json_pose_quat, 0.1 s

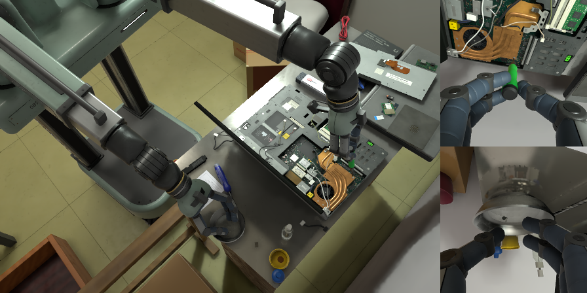R 681 -124 36, 70 10 -71, -15 99 -1, 20, tips 0 -19 146, 12 18 147, -12 18 147. L 828 169 139, 36 0 -93, -1 100 0, 6, tips 0 11 145, 12 -11 146, -12 -13 146. Camera 864 -259 828, -36 32 -87, 78 62 -10
{"right": {"position": [0.681, -0.124, 0.036], "rotation": [0.383, -0.070, 0.921, 0.025], "gripper": 0.020, "thumb": [0.000, -0.019, 0.146], "index": [0.012, 0.018, 0.147], "middle": [-0.012, 0.018, 0.147]}, "left": {"position": [0.828, 0.169, 0.139], "rotation": [0.181, -0.003, 0.984, 0.001], "gripper": 0.006, "thumb": [0.000, 0.011, 0.145], "index": [0.012, -0.011, 0.146], "middle": [-0.012, -0.013, 0.146]}}

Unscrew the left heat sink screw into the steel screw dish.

{"left": {"position": [0.829, 0.170, 0.137], "gripper": 0.000, "thumb": [0.000, -0.003, 0.139], "index": [0.012, -0.001, 0.142], "middle": [-0.012, 0.000, 0.141]}}
